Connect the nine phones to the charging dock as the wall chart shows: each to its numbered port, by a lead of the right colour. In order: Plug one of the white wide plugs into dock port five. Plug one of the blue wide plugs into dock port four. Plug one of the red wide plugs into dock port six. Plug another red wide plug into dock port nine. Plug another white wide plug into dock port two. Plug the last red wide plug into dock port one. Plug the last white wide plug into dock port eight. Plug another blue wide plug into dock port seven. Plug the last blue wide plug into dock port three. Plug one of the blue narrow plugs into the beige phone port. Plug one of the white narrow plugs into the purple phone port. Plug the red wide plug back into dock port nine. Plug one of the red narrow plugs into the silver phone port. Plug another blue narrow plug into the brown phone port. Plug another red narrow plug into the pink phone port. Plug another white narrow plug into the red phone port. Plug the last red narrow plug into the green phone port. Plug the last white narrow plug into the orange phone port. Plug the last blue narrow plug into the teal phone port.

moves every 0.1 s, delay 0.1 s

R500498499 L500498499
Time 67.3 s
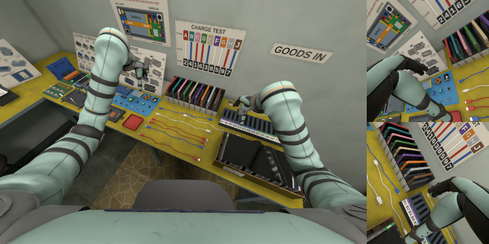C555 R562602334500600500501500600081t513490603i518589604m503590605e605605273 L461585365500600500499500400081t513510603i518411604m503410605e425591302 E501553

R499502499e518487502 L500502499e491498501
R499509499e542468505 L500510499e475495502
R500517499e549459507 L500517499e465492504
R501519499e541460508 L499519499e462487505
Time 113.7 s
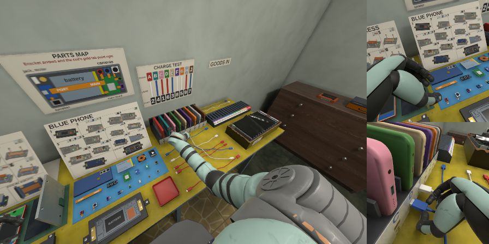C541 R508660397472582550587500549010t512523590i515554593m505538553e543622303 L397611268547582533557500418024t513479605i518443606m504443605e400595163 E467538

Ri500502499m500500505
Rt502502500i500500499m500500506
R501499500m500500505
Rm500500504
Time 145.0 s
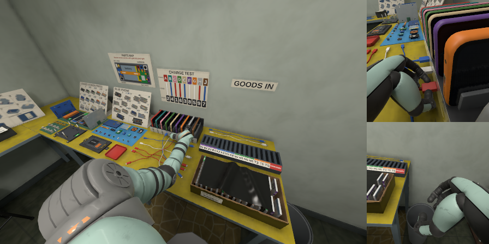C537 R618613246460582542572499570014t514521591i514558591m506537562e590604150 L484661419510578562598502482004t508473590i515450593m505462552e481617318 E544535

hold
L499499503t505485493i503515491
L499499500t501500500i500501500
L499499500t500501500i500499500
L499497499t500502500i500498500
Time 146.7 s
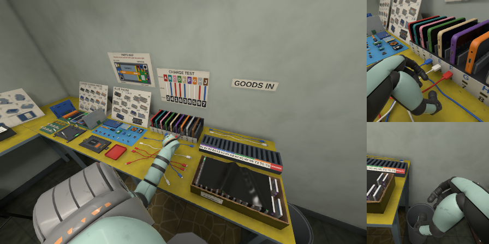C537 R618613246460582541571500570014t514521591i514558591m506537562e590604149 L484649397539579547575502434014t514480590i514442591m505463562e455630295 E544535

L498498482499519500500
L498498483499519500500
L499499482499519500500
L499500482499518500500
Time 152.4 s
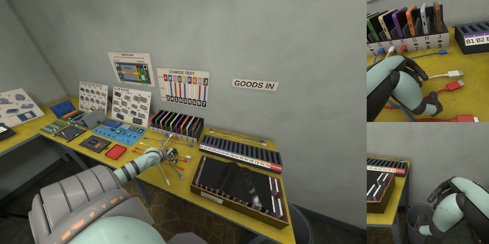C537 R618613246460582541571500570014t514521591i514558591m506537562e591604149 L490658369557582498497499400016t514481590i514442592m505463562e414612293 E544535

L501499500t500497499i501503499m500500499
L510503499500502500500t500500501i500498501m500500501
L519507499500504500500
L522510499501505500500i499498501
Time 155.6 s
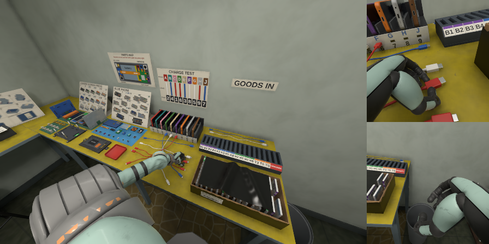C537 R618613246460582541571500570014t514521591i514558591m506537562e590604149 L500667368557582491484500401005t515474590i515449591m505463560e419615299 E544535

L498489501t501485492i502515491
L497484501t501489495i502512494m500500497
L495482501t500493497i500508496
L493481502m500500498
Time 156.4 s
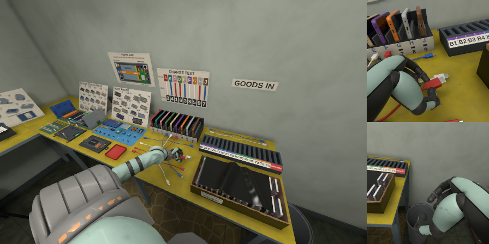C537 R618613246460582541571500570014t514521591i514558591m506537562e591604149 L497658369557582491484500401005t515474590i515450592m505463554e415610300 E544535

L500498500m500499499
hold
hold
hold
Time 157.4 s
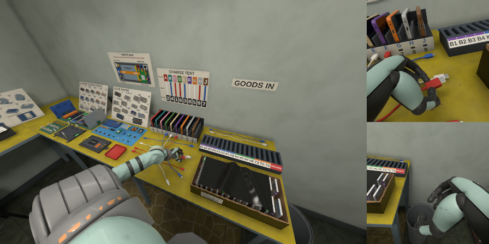C537 R618613246460582541571500570014t514521591i514558591m506537562e590604149 L498657369557581491484500401006t515474590i515450592m505462553e415610300 E544535

L508478498498500492500
L509476498498500491500
L507475499499500491500
L505473499499499492500
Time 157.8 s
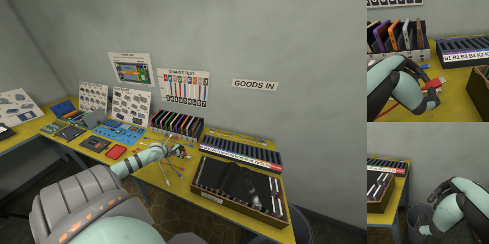C537 R618613246460582541571500570014t514521591i514558591m506537562e591604149 L501648368567574489484500401006t515474590i515450592m505462553e413608301 E544535

L506465498499498491500t501491496i502509495
L507456498499498490500t501490495i502510494
L507452498499498490500t501488494i503512493
L507450498499498490500t501486493i503513492
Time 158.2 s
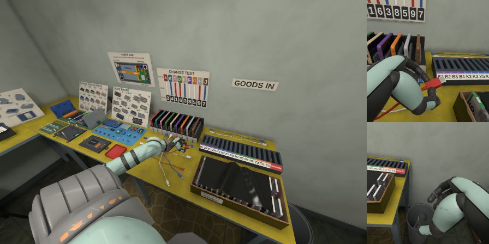C537 R618613246460582541571500570014t514521591i514558591m506537562e591604149 L505629368577563490488500401005t515474590i517450592m505462553e411606302 E544535

L505449498499498490500t501485492i501515491
L503448499499497490500t502483491i498516490
L501447499499496492500i503516489
L498446499500496495500
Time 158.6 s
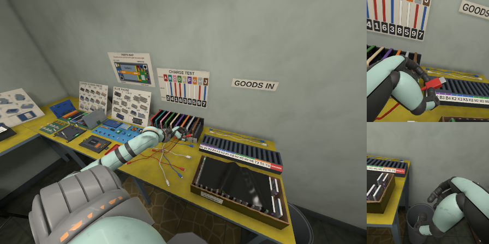C537 R618613246460582541571500570014t514521591i514558591m506537562e591604149 L507609367585552493491500400005t514474590i516450592m505462553e410603304 E544535

L496446499500495496500
L495447499500495496500
L490449499500495497500
L484452499500495497500
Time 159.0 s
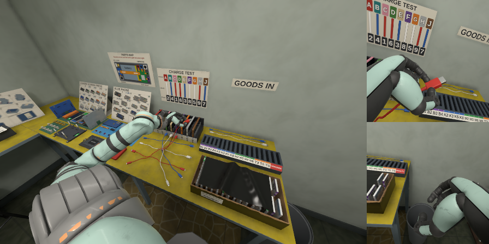C537 R618613246460582541571500570014t514521591i514558591m506537562e591604148 L505585367588548499499500400005t514474590i515450592m505462553e408596309 E544535

L478461499501494497500e490486497
L473469498501493498500e489491490
L471472497500493498500
L470474498500493498500
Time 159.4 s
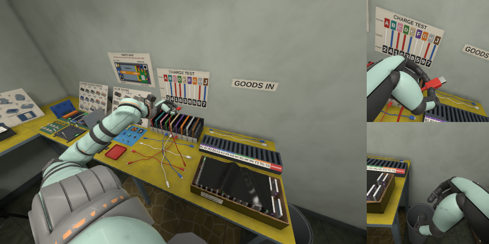C537 R618613246460582541571500570014t514521591i514558591m506537562e590604149 L495570367589545508508500400005t514474590i515450592m505462553e403589309 E544535

L466477498501493498500
L460481497500492499500
L453490497500491499500
L451499497500491499500
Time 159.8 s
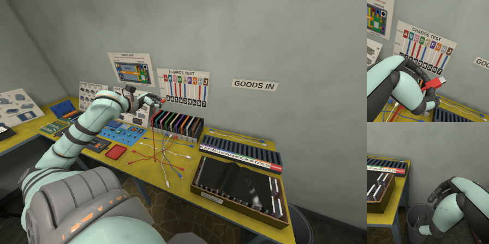C537 R618613246460582541571500570014t514521591i514558591m506537562e590604149 L478561366589543518520500402005t514474590i515450592m505462553e397586301 E544535

L455509499500492500500e498518466
L464517501500493501500
L477521504500494500500
L487520506500495500500
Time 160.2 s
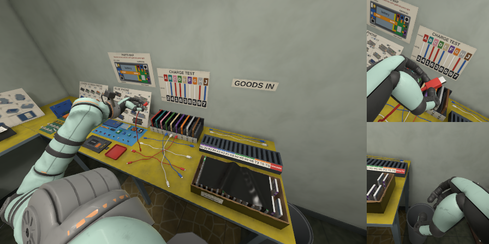C537 R618613246460582542571499570014t514521591i514558591m506537562e591604149 L461566367586542528531500405005t514474590i515450592m505462553e396592286 E544535

L493518507500495501500
L496517507500495501500t502484491i503515490
L503523508500495501500t502489494i503511493m500500499
L511531510499495502500t501493497i501508496e520525502
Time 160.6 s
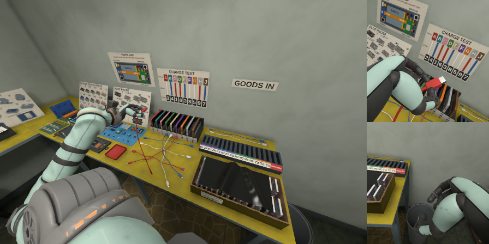C537 R618613246460582541571499570014t514521591i514558591m506537562e591604149 L458576371583543535539501408005t515474590i517450592m505462553e400602281 E544535

L521536512498495503500t502492496i500509495e526528508
L530537514498494504500t501490496i498510494
L534536514497494504500t501488494i501512493m500500501
L536534514497494504500t502486493i503513492
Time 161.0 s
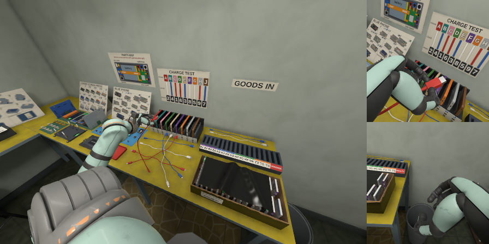C537 R618613246460582541572499570014t514521591i514558591m506537562e591604149 L468591376579547540545500411006t515474590i515450592m505462552e410611284 E544535

L535534513497493505500t501484492i503515491
L533536512496491506500t502482490i504516489
L530539511495489508500
L528540510495488509500t502481490i504518489
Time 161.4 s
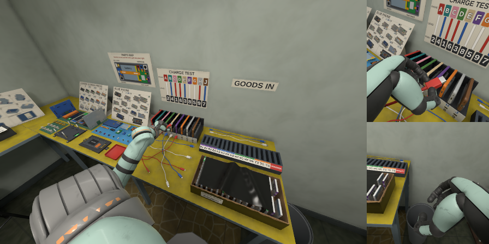C537 R618613246460582541572500570014t514521591i514558591m506537562e590604149 L483608382569555546556499417005t515474590i515450592m505462553e427623290 E544535

L527541510494488509500
L526543509493488508500e543511504
L525543510493487508500e541507505
L524542511493488508500e538503508
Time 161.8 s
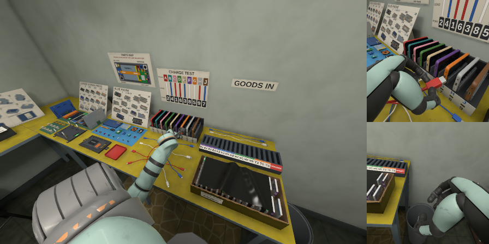C537 R618613246460582541572500570014t514521591i514558591m506537562e590604149 L495630387550569552572500431005t516474591i515450592m505462553e451630292 E544535

L522540512494490507500e527499514
L518537513495492505500e518497518
L514533513496493504500e519496516
L513530511496493504500e522495513
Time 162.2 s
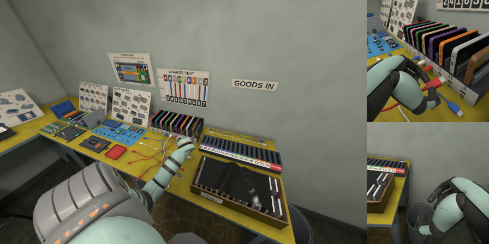C537 R618613246460582541572500570014t514521591i514558591m506537562e590604148 L504647393537577552580502441005t516474591i515450592m505462553e461629298 E544535

L512526509496493504500
L510522507496494503500
L508517508497496502500
L506514509
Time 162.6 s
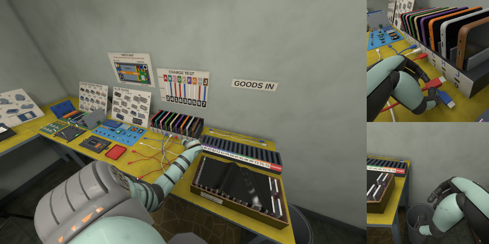C537 R618613246460582541572500570014t514521591i514558591m506537562e590604149 L508658396529581551585503447005t516474591i515450592m505462553e469627302 E544535

L504510509
L502506507
L500502504t500485492i503515490m500500499
L499500501t499490495i502511494
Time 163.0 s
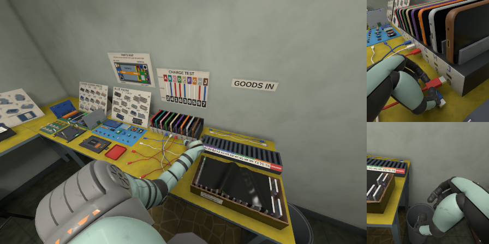C537 R618613246460582541572500570014t514521591i514558591m506537562e590604148 L510662400528582551585503448005t516474591i515450592m505462553e473625306 E544535

Lt500491496i502509495
Lt500491496
L500498500501500500500
L501499502504498499500
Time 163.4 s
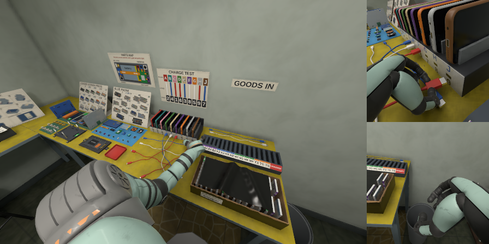C537 R618613246460582541571500570014t514521591i514558591m506537562e590604149 L510662400528581551585503448005t514474591i516450592m505462552e473625307 E544535

L503499504506496497500
L502498505505497498500
L501498504
L500501502
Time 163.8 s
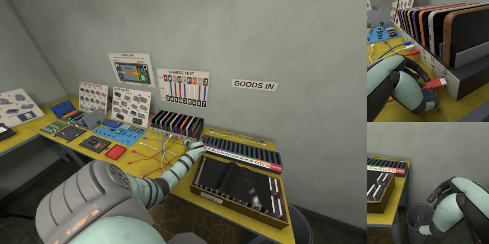C537 R618613246460582541572500570014t514521591i514558591m506537562e590604148 L511662402528577557587504452005t514474591i516450592m505462552e474625307 E544535

L499502501t502490496i501510494m500500501
L498501501t502491496
L497499501
L497498501499499500500
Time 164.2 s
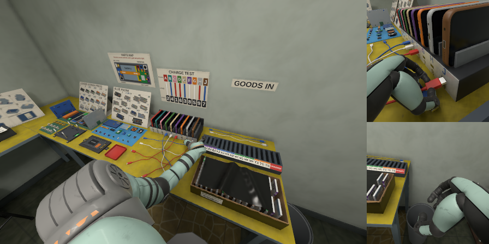C537 R618613246460582541571500570014t514521591i514558591m506537562e590604149 L511663403528577557587505451005t514474591i515450592m505462553e474624308 E544535

L497498501498497501500
L500497500495492503500
L502496500493488504500
L504496500492489503500t502489495i502511493
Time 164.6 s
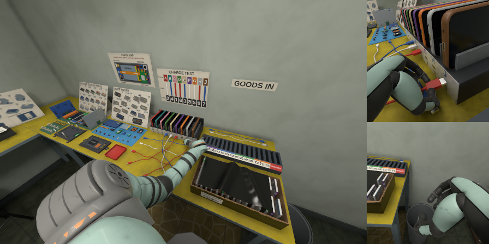C537 R618613246460582541572500570014t514521591i514558591m506537562e590604149 L511662403519582554592505461006t513474591i515450592m505462553e481622310 E544535

L504496500493491503500t503487494i503513492
L502497500498496501500t503485493i503514491
L501498501503501499500t503483492i503516490
L500499501t503482490i504517488
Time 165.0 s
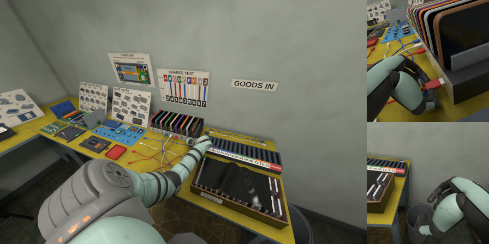C537 R618613246460582541572500570014t514521591i514558591m506537562e590604149 L512662403513584552594505467005t514474591i515450592m505462553e486619312 E544535

L499499501501501499500t504481490i504518487
hold
hold
hold
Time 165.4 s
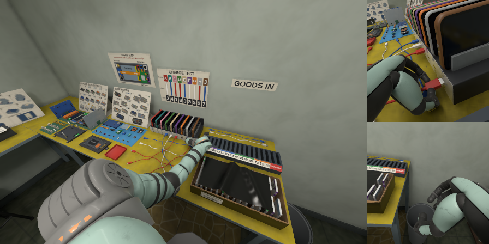C537 R618613246460582541571500570014t514521591i514558591m506537562e590604149 L512662403515583553594505466005t514474591i515450592m505462553e485620311 E544535

Lt504478487i505520484
Lt505474483i506524480
L500499502500498500500t505474482i506524479
L501498503500496500500
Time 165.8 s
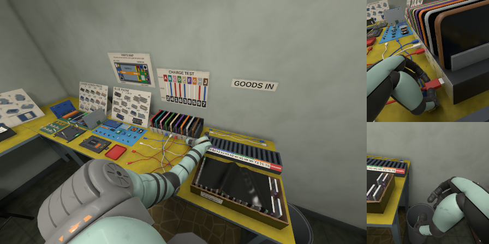C537 R618613246460582541571500570014t514521591i514558591m506537562e590604149 L512662403514583553594505467005t513474591i515450592m505462553e485620312 E544535

L501498504501495500500
L502499505501495499500
L502498506500496499500
L502498506500496500500
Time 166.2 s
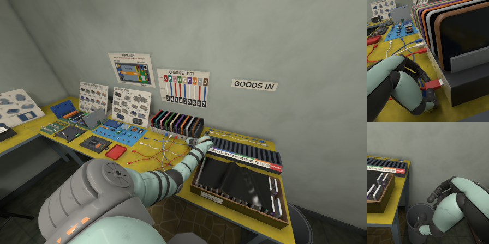C537 R618613246460582542572499570014t514521591i514558591m506537562e590604149 L512662404511583554596504473005t512473590i515449593m505462553e488618313 E544535

L502499507501497500500
L502499507
hold
hold
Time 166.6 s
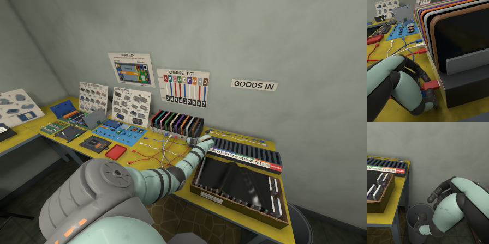C537 R618613246460582542572500570014t514521591i514558591m506537562e590604149 L513661405510583555597505476005t512473590i515449593m505462553e490616315 E544535

hold
hold
hold
L500499503503498498500
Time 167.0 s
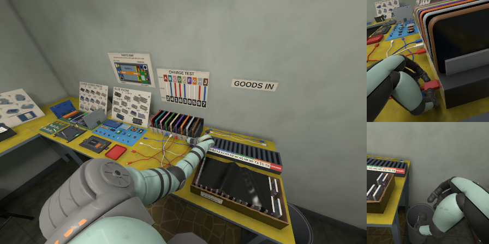C537 R618613246460582542572500570014t514521591i514558591m506537562e590604149 L513661405510583555597505476005t512473591i515449593m505462553e490616315 E544535

L500499504506496497500
Lt508474482i506525478
L500499504
hold
